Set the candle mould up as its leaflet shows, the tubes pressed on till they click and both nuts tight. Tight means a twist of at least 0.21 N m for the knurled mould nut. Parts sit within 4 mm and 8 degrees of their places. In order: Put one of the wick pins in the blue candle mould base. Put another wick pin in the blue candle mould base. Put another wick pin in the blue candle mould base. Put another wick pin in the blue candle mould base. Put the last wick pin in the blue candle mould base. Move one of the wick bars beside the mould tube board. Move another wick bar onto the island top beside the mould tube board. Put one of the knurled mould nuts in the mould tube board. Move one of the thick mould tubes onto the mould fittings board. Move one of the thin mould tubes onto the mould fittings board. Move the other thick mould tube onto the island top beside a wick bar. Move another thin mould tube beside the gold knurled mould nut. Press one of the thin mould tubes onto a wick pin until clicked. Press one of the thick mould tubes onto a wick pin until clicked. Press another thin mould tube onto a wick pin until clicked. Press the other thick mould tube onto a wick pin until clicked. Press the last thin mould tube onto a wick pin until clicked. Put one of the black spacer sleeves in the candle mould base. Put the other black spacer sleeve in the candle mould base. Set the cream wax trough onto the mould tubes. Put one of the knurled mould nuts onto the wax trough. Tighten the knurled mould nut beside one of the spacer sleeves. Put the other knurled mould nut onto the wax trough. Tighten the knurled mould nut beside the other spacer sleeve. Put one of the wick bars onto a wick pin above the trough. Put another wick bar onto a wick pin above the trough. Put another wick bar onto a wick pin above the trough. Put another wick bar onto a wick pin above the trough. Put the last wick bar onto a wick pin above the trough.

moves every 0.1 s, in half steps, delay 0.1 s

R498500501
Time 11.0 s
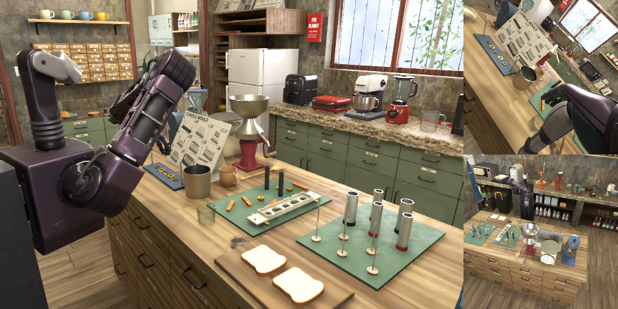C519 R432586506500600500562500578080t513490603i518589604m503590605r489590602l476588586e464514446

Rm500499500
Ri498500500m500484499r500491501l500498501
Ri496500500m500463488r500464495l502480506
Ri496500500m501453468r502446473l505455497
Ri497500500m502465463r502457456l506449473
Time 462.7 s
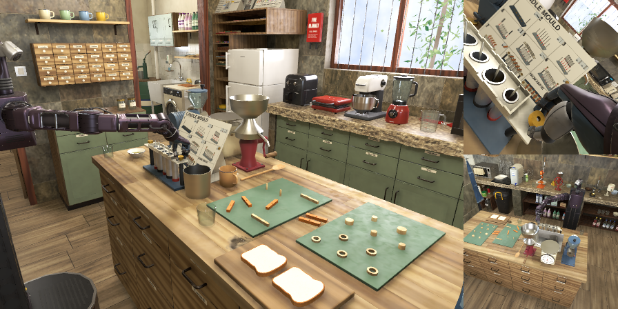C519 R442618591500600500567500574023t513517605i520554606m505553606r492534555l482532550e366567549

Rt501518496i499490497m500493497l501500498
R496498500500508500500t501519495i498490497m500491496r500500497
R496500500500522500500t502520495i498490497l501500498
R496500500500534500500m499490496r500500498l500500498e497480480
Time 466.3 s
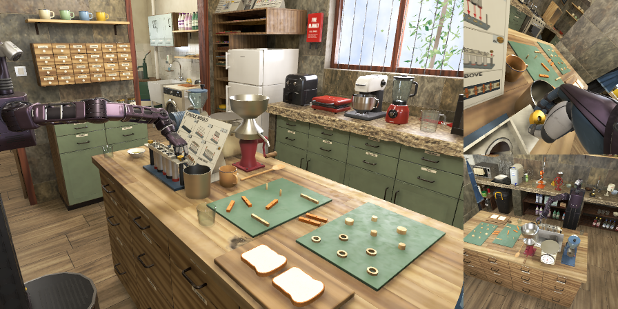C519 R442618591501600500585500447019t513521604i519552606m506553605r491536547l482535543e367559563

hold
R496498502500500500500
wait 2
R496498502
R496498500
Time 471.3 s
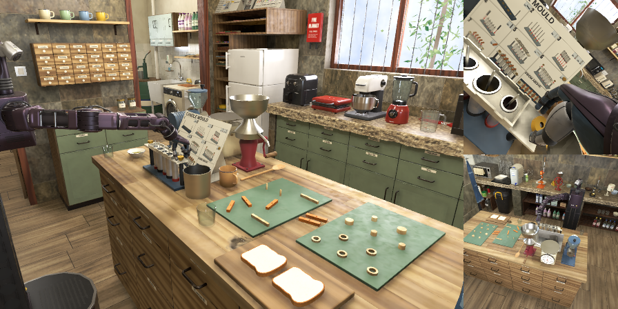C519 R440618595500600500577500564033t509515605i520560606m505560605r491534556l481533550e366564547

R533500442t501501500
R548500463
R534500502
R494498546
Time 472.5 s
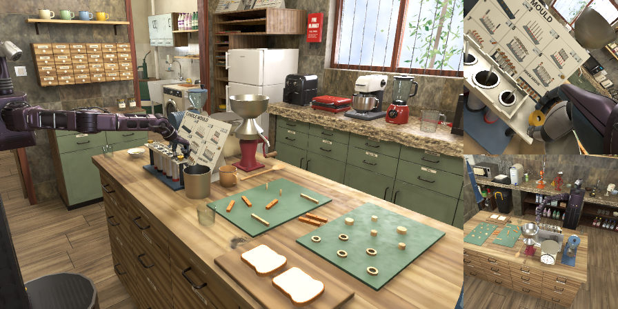C519 R442618591500600500577500564030t514518605i520560606m505560605r491534556l481533550e366566547

hold
hold
Rt500501500i500494500m500495500l501499501
Rt500499500
Ri500494500m500495500
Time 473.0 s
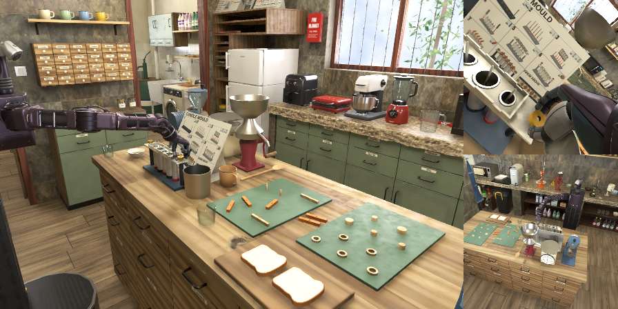C519 R442618591500600500577500564028t513518604i520559606m505559605r491534556l482533550e366565547

Ri500494500m500495500
Ri500494500m500495500
Ri500499499m500495500
Rt500506499i499495498m500498498l500500499
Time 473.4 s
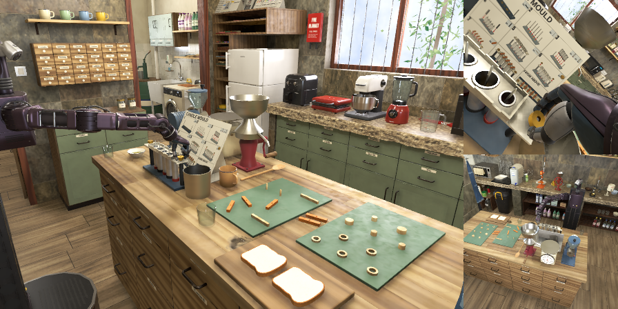C519 R442618591500600500577500564023t513517604i520553606m505553606r491533556l482533550e366565547

Rt501517497i498491497m500494497r500500498l500500498
Rt502524493i498487496m499490495
Rt502518495i498489496m499492496r500500497l501500498
R496498500500502500500t502518495i498488496m500491496l501501498
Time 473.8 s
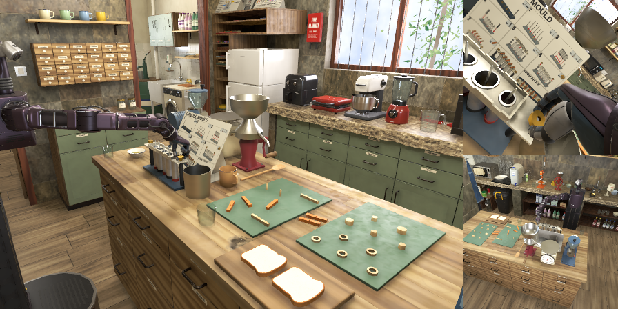C519 R442618591500600500577500564020t512519604i520552606m505552605r491533554l482533549e366565547

R496498500500514500500i498487496m500492497r500500498
R496498500500526500500r500500498l500500498
R496498500500536500500
R496500500500538500500t503521494i497487495m500491496r500500498l500500498
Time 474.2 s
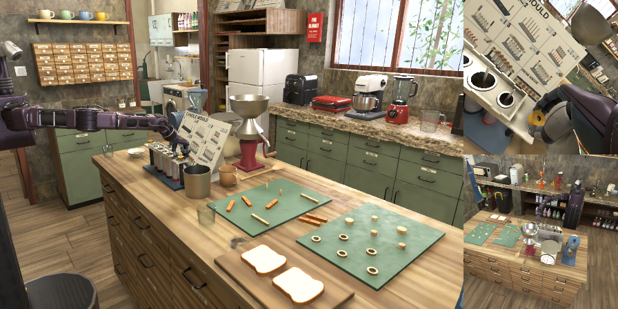C519 R442618591500600500582500557019t512520604i521552606m505552605r491533552l482533547e365564546

R496500502500538500500t504518496i497488496m500492497r500500498
R496498502500538500500t504521494i497487495m500491496r500500498l500501498e498480506
R496498502500538500500t505523493i497486495m499490496r500501498
R496498502500538500500t506526491i497484494m499488495
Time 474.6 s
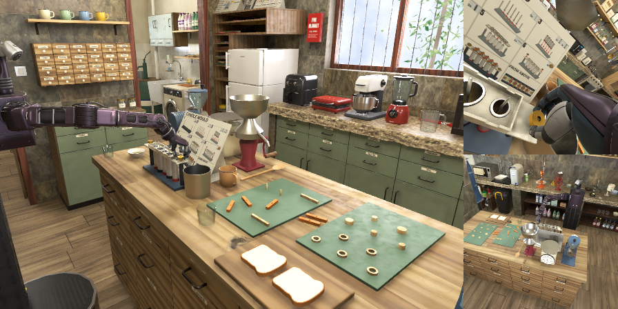C519 R442618591500600500594500535019t511520604i520551606m505552605r492533550l482534545e365561546

R496498502500538500500r500501499l500501499
R496500502500538500500r500501499
R496500502500538500500
R496498502500536500500
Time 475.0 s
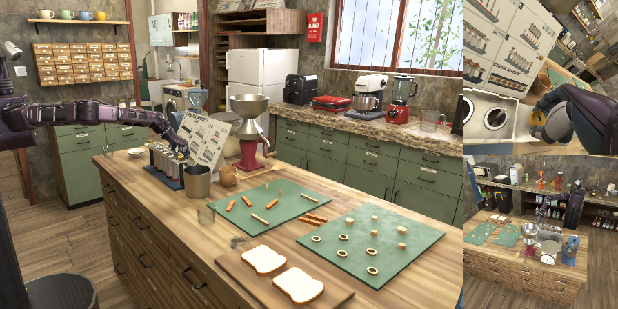C519 R442618591500600500599500510018t511520604i521551606m504551605r492534548l482535543e366558549

R496498504500524500500
hold
hold
hold
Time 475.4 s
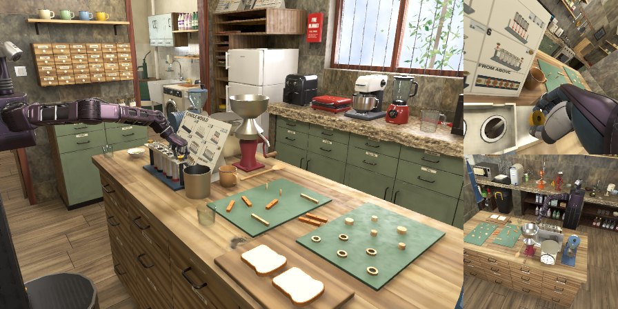C519 R442618591500600500600500493018t511520604i521551606m504551605r492535548l482535543e366558552

R496500504500514502500
R496500504500528502500
R496500504500536500500
R494500504500536500500t507526491i497483493r500501499
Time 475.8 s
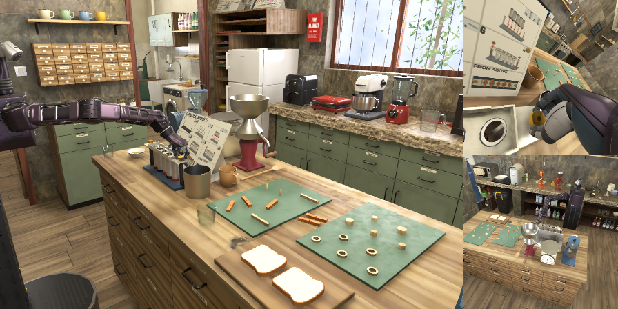C519 R442618591500600500599500485018t511520604i521551606m504551605r492535548l482535543e366558554

R494500504500536500500
R496500506500536502500
R496500506500536502500
R496498506500534500500
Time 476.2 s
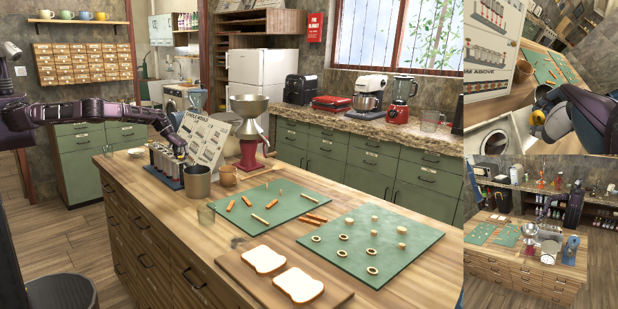C519 R442618591500600500592500461018t511520604i523550606m504551605r492536547l482535543e367558559

R496498506500522500500
Rt508525491i494484493
hold
hold
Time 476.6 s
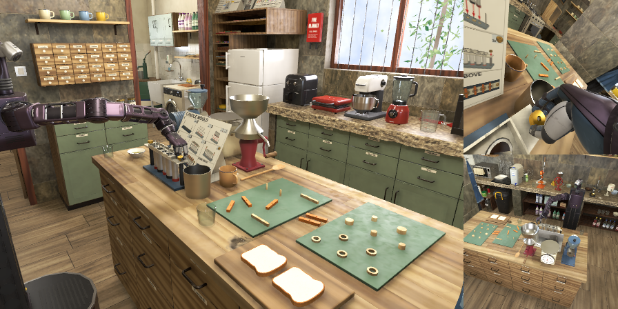C519 R442618591500600500585500447017t512521604i523550606m504551605r492536547l482535543e367559564

R496500506500516500500
R496500506500528500500
R496500508500524502500
hold
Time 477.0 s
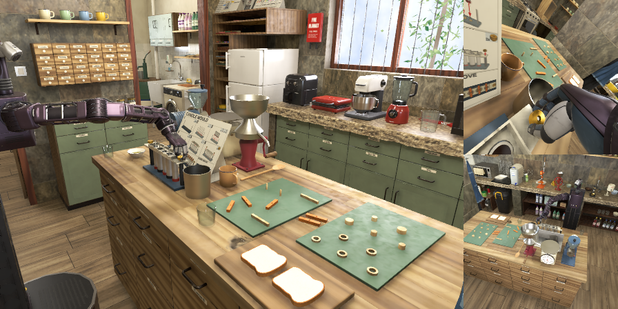C519 R442618590501600500579499439018t514521604i522551606m503551605r492536547l482535543e367560567

R498498506502502500500
Rt504525491i495482492m501489495
hold
hold
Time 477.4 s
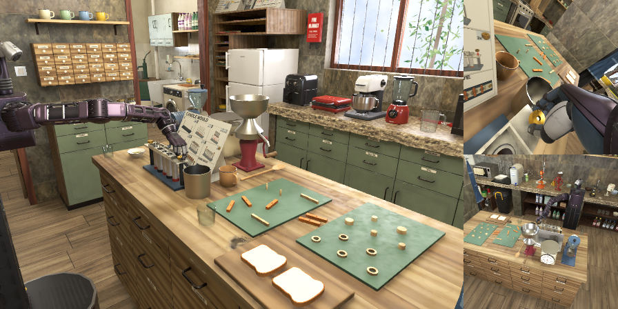C519 R442618590500600500576500435018t514521604i521551606m503551605r492536547l482535543e367561569

R496498508500484502500t501513497i499490497m501495498
R496498508502466502500t499500500i502498500m500501500
R498498508502454500500t499498500i503501500m499502500
R498498508502448500500t500496500i501503500m499504500
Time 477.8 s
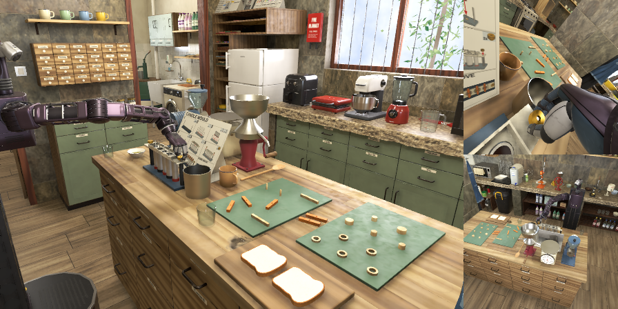C519 R442618590500600500582500443020t514520604i519554606m504551605r492536547l482535543e367560566

R496498506500436500500t500495500i500508499m500508500r500500501l500500501
R496498504500426500500t500497500m501507499r500499505l500499503e495496436
R496498500502418500500t499501500i500504499m502506499r500499504
R496498498502416500500t499503500m502502500l501499504
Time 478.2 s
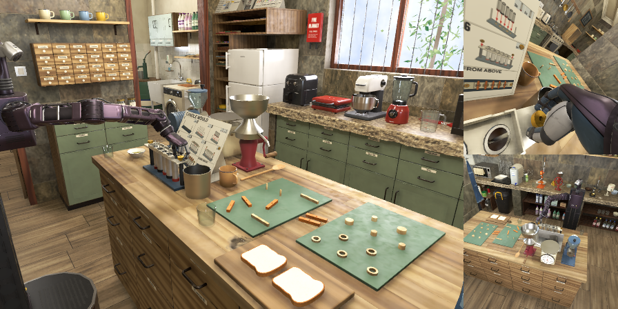C519 R442618592500600499598500480032t514515604i520560606m503559605r492535548l481535544e367559555

R498498498502420500500m501500500r500498503l500500503
R498498498502426500500
R498498500502438498500m500499500r500499503
R498498500500452498500r500501503l501499502
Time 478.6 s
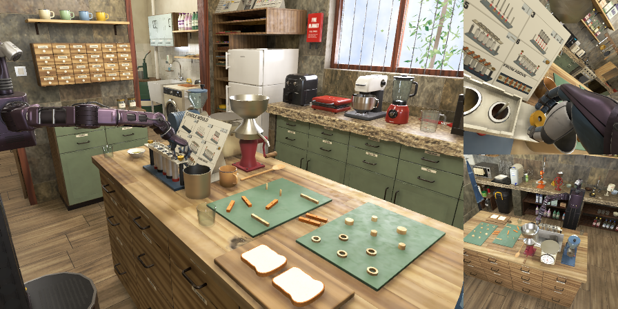C519 R442618591499600500592501538030t513518604i520561605m505561605r492533553l481534548e365563545

R498498500500472498500r500501502
hold
R496498500
Rt499501500
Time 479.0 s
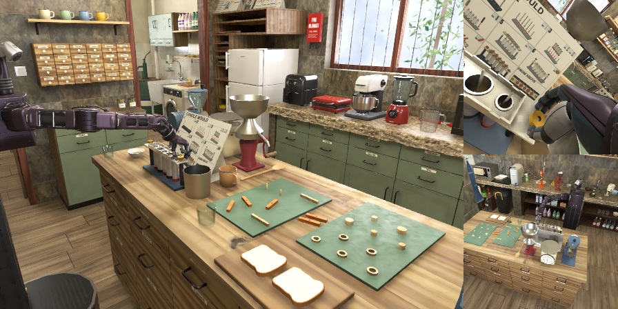C519 R442618591500600500585500553030t513518604i520561605m505560605r492534555l482533550e365564545

hold
Rt499502500
hold
R494498508
R485498519498500502500e500490506
R479498523e498488500
R473496515e497488488
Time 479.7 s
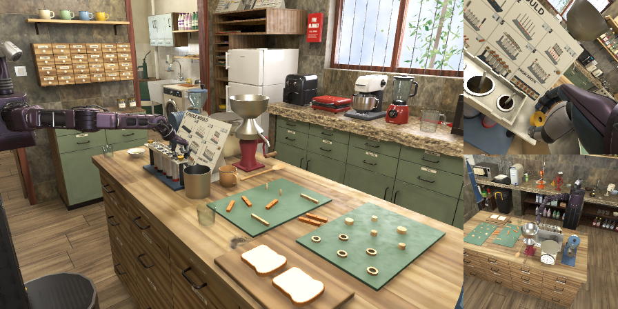C519 R441618592500600500585500553029t512519604i520561605m505560605r492534556l482533550e365564546

R487498487t501500500e493494480
R515498451
R539498446t500499500
R544500472t500499500m500497500
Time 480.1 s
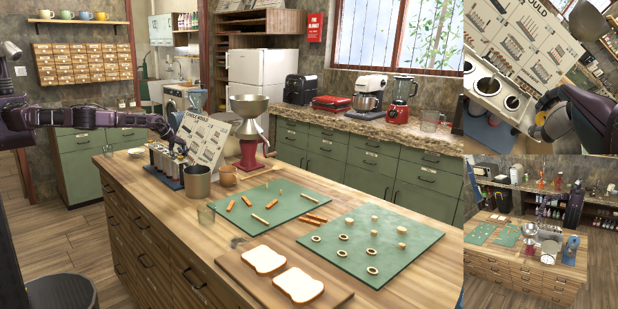C519 R440618591500600500585501553030t513519604i520561605m505563606r492534556l482533550e365562543

R519500521i499498500
R481498561
R457496560
R450496531
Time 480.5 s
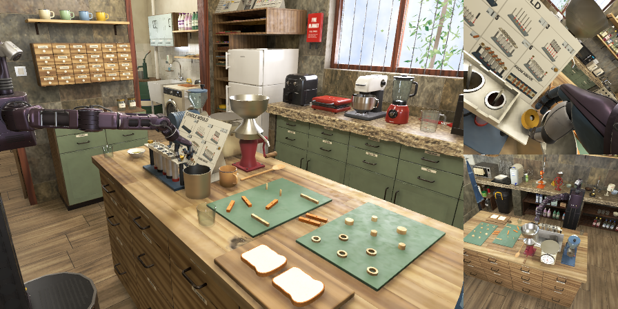C519 R444618591499600499585501553033t508515604i520561605m505560606r492534556l482533550e366564549

R473498485t506507500
R511498443t501502500
R537498440
R541500474m500498499
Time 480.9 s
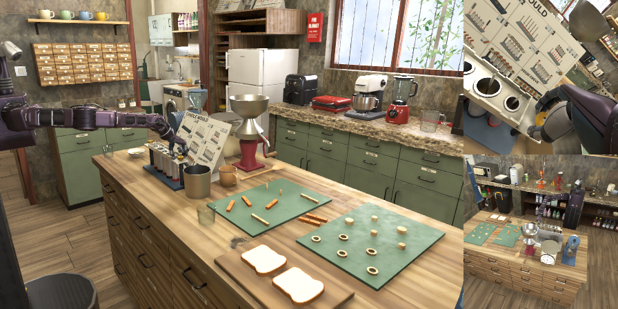C519 R440618591500600499585501553030t513519605i520560605m505562606r492534556l482533550e365563543

R517500523
R483498563
R457496560e496474492
R450496529
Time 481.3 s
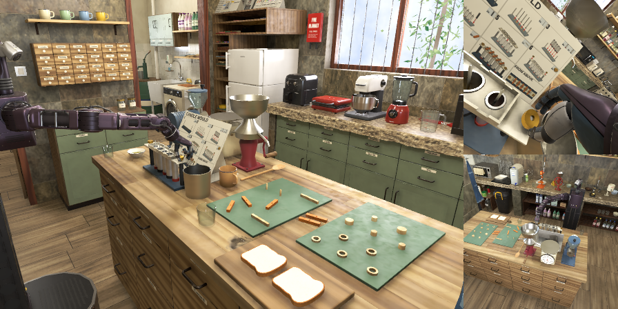C519 R444618591499600499585501553032t507515604i520561605m505560605r492534556l482533550e366565549

R473498485t506507500
R509500442t502502500
R537498442t500501500
R541498474
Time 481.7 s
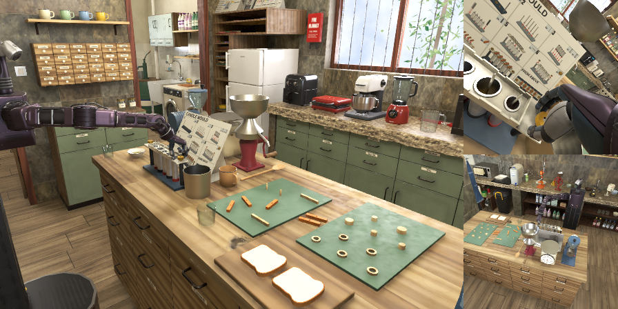C519 R440618591500600499585501553030t513519605i520561605m506562605r492534556l482533550e365562544

R517498523
R481498563
R465498554
R475496513t506503500
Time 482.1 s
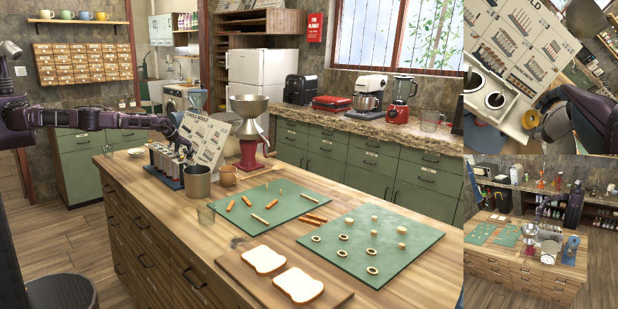C519 R444618591499600499585501553032t507516605i520561605m505560605r492534556l482533550e366564549

R495498480t507507500
R501500478
hold
Rt500503499
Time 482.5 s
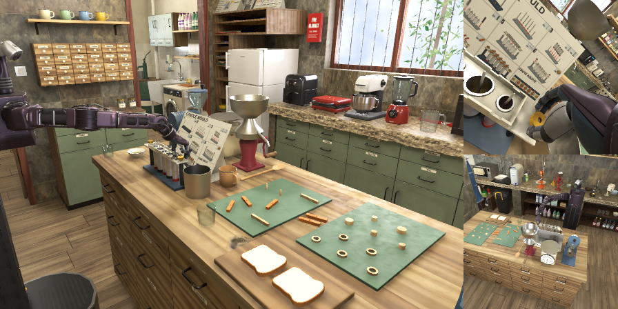C519 R442618591499600499585501553030t514518605i520561605m505560605r492534556l482533550e365563546

Rt499502499
hold
Rt499502499
Rt499502500
hold
Rt499500500i500495500m500495500
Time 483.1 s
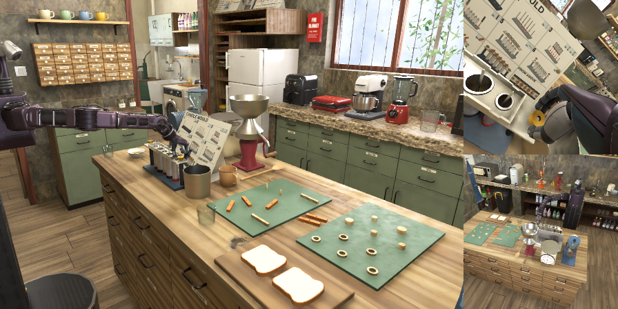C519 R442618591499600500585501553029t513519604i520561605m505560605r492534556l482533550e365563546

Rt499499500
Ri500495500m500495500
Ri500494500m500495500
Ri500494500m500495500
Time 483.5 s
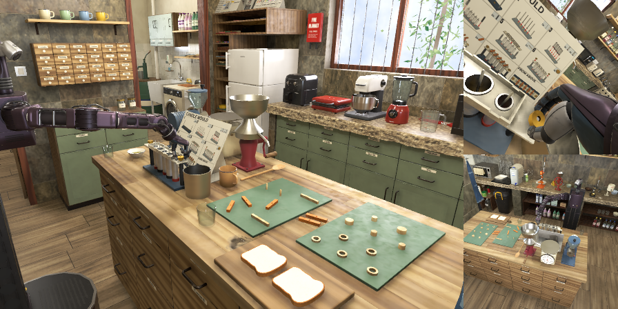C519 R442618591499600500585501553025t513518604i520555605m505555605r492534556l482533550e365563546

Ri500494500m499500500
Rt501510498i499495498m500496498r500500499l500500499
Rt502521495i498492496m500492496r500500497l500500498
R496498500500502500500i498492496m500491496
R496498500502514498500i499491497l501500498e498486498
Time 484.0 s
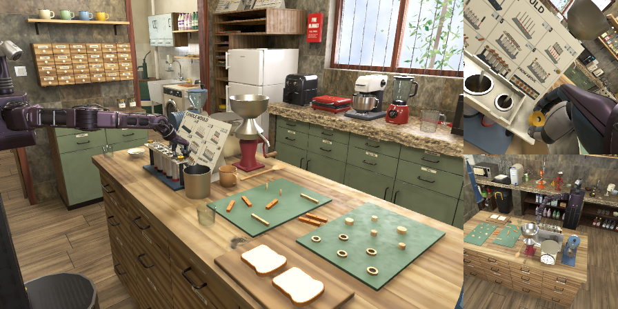C519 R442618591499600499585501553021t513519604i520552605m505553605r492534554l482533549e365563546

R496496502502528498500i499489497m499491497r500500498l501500498
R496496500500536498500t502519495r500500498
R498498502500538498500m499490496r500500498l500500498
R498498500500538500500t503520494m500490496r500500498l500500498
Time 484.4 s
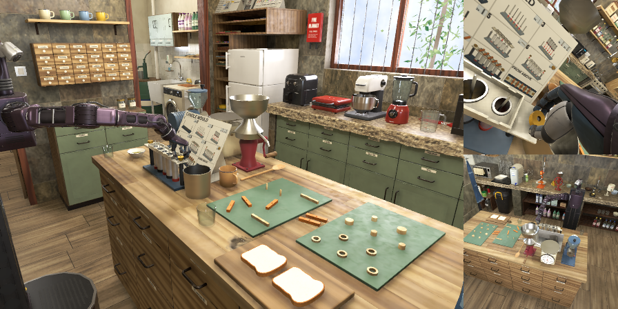C519 R442618591500600500592500540020t511520604i521552605m505553605r492534552l483533547e365560546

R496498500500538500500t504521494i497489496r500500498
R496498502500538500500t504522493r500500498l500500498
R496498502500538500500i497488495m500489495
R496498502500538500500t505525492i498487495m499488495r499501499l500501499e503504516
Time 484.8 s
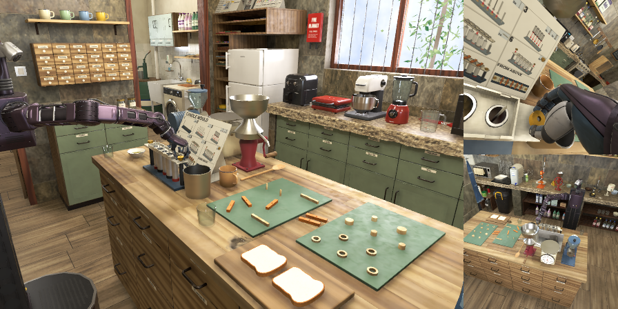C519 R442618591500600500599500516020t511520604i520552606m505553605r492533549l482533545e365558548

R496498502500538500500t505526491i498486494m499488494
R496498502500540500500i498486495r500501499
R496498502500536500500r500501499l500501499
R496498504500524500500
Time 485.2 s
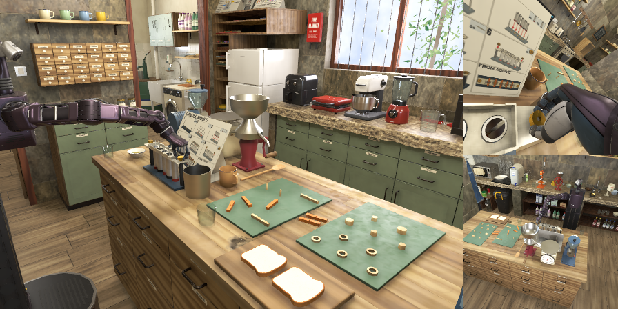C519 R442618591500600501599500490019t511520604i520552605m505552605r492534548l482534544e366558552

hold
hold
hold
R496498502500514500500
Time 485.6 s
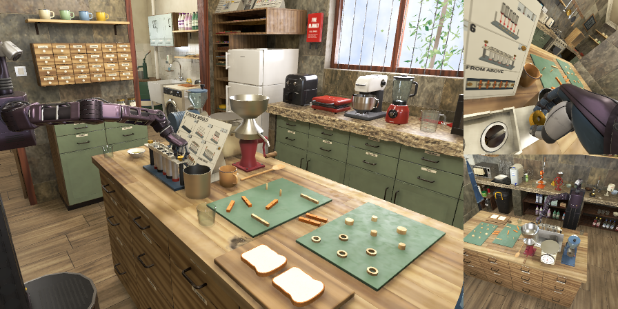C519 R442618591500600501598500479019t511521604i520552605m505553605r492535547l482535543e366558554

R496498502500528500500
R496498504500536500500t507525491r500501499
R496498504500536500500
R496498504500536500500
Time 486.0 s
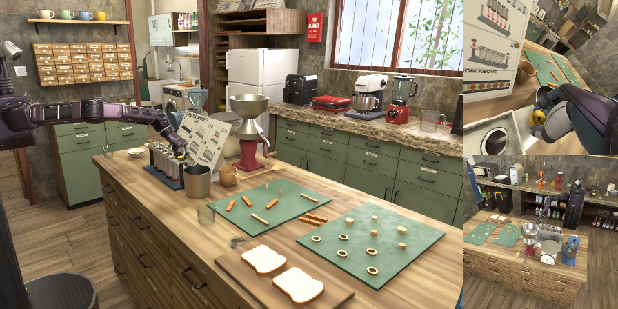C519 R442618591500600500594500465019t511521604i520552606m505553605r492535547l482535543e367559558

R496498504500536500500
R496498506500536500500
R496498506500534500500
R496498506500522500500
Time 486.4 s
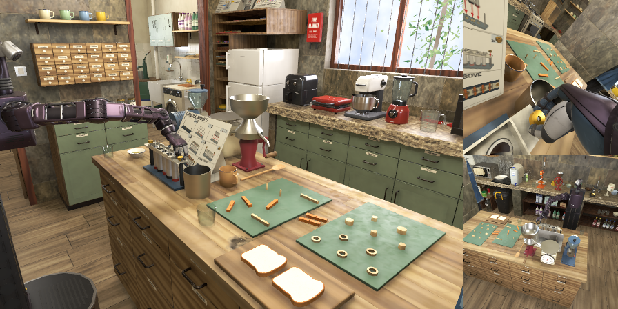C519 R442618591501600500583500444019t512521604i520553606m504553605r492536547l482535543e367560565

hold
hold
hold
R498498506500516502500i497484494
